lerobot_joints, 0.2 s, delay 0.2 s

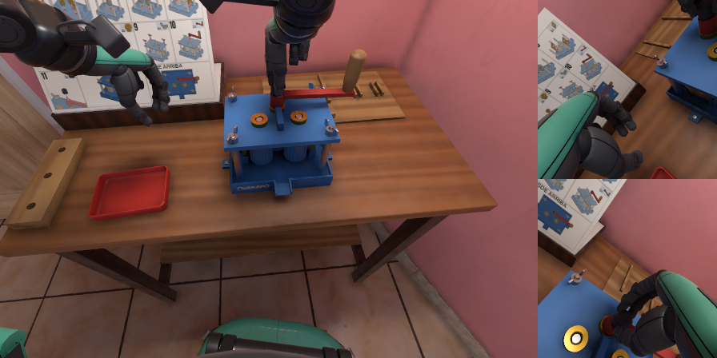R joints 124 22 -107 101 75 -64 74, 533 40 1014, 3 2 -100, 98 21 3, 16, tips 15 31 124, 24 61 126, 6 62 125, -10 43 56, -22 42 51. L joints 100 83 -83 129 73 -67 41, 463 258 993, 0 0 -100, -99 17 0, 26, tips 15 -26 125, 23 -68 126, 7 -67 125, -10 -40 66, -21 -39 60. Torso joints 226. Base. Head 6 46. Camera 141 9 1266, 58 8 -81, 11 -99 -2
{"right_j1.pos": 123.7, "right_j2.pos": 21.7, "right_j3.pos": -106.9, "right_j4.pos": 100.7, "right_j5.pos": 74.6, "right_j6.pos": -63.6, "right_j7.pos": 74.2, "right_grip.pos": 16, "right_thumb_x.pos": 14.7, "right_thumb_y.pos": 31.1, "right_thumb_z.pos": 124.2, "right_index_x.pos": 23.7, "right_index_y.pos": 61.4, "right_index_z.pos": 125.6, "right_middle_x.pos": 5.6, "right_middle_y.pos": 61.9, "right_middle_z.pos": 124.6, "right_ring_x.pos": -10.1, "right_ring_y.pos": 42.6, "right_ring_z.pos": 55.7, "right_little_x.pos": -21.9, "right_little_y.pos": 42.0, "right_little_z.pos": 50.9, "left_j1.pos": 100.3, "left_j2.pos": 82.7, "left_j3.pos": -83.2, "left_j4.pos": 129.1, "left_j5.pos": 72.7, "left_j6.pos": -67.4, "left_j7.pos": 40.6, "left_grip.pos": 28, "left_thumb_x.pos": 15.2, "left_thumb_y.pos": -25.8, "left_thumb_z.pos": 124.7, "left_index_x.pos": 23.5, "left_index_y.pos": -67.5, "left_index_z.pos": 125.8, "left_middle_x.pos": 6.6, "left_middle_y.pos": -67.0, "left_middle_z.pos": 125.3, "left_ring_x.pos": -9.8, "left_ring_y.pos": -40.4, "left_ring_z.pos": 66.1, "left_little_x.pos": -21.5, "left_little_y.pos": -38.7, "left_little_z.pos": 59.8, "t1.pos": 225.7, "forward.pos": 0.0, "left.pos": 0.0, "turn_left.pos": 0.0, "pan.pos": 6.4, "tilt.pos": 46.0}

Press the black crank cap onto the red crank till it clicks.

{"right_j1.pos": 123.1, "right_j2.pos": 21.2, "right_j3.pos": -108.4, "right_j4.pos": 100.7, "right_j5.pos": 73.4, "right_j6.pos": -62.2, "right_j7.pos": 75.3, "right_grip.pos": 0, "right_thumb_x.pos": 17.6, "right_thumb_y.pos": 51.5, "right_thumb_z.pos": 116.8, "right_index_x.pos": 21.5, "right_index_y.pos": 48.8, "right_index_z.pos": 120.8, "right_middle_x.pos": 5.5, "right_middle_y.pos": 54.0, "right_middle_z.pos": 121.3, "right_ring_x.pos": -10.2, "right_ring_y.pos": 42.9, "right_ring_z.pos": 55.4, "right_little_x.pos": -21.2, "right_little_y.pos": 41.1, "right_little_z.pos": 51.6, "left_j1.pos": 100.2, "left_j2.pos": 82.5, "left_j3.pos": -83.3, "left_j4.pos": 128.8, "left_j5.pos": 72.7, "left_j6.pos": -67.3, "left_j7.pos": 40.5, "left_grip.pos": 28, "left_thumb_x.pos": 14.9, "left_thumb_y.pos": -25.1, "left_thumb_z.pos": 124.7, "left_index_x.pos": 23.5, "left_index_y.pos": -67.6, "left_index_z.pos": 125.8, "left_middle_x.pos": 6.6, "left_middle_y.pos": -67.1, "left_middle_z.pos": 125.3, "left_ring_x.pos": -9.8, "left_ring_y.pos": -40.2, "left_ring_z.pos": 65.9, "left_little_x.pos": -21.3, "left_little_y.pos": -39.3, "left_little_z.pos": 59.5, "t1.pos": 226.1, "forward.pos": 0.0, "left.pos": 0.0, "turn_left.pos": 0.0, "pan.pos": 6.4, "tilt.pos": 46.0}
